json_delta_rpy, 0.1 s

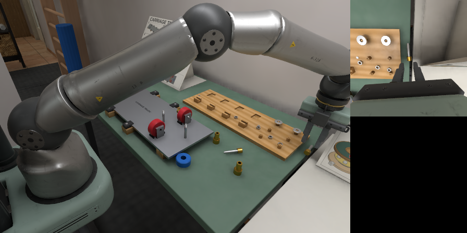R 638 -340 28, 0 1 -100, 12 -99 -1, 24. Base. Camera 27 -465 423, 53 65 -55, 78 -62 1

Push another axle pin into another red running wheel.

{"arm": {"position": {"x": 0.4, "y": -0.5, "z": -4.2}}}
